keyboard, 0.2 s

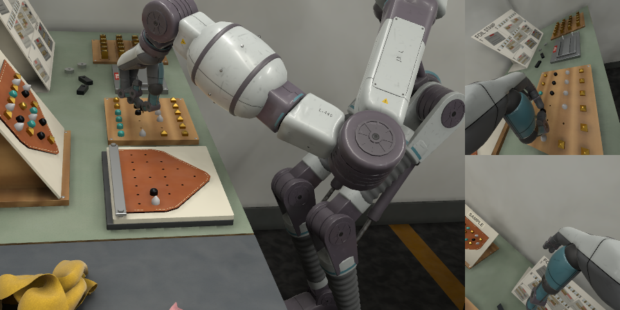R -387 157 1516, 0 100 0, -91 0 -41, 119, tips 21 -14 152, 30 130 154, 6 130 155. L -156 527 1338, 3 100 -3, 73 -5 -69, 0, tips 24 -42 133, 27 -70 136, 9 -54 84. Camera 1357, 3 42 91, 100 -8 0

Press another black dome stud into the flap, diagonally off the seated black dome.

L> d16 r5 s42 thumb 0 -1 0 index 0 1 -1 middle 0 0 -1
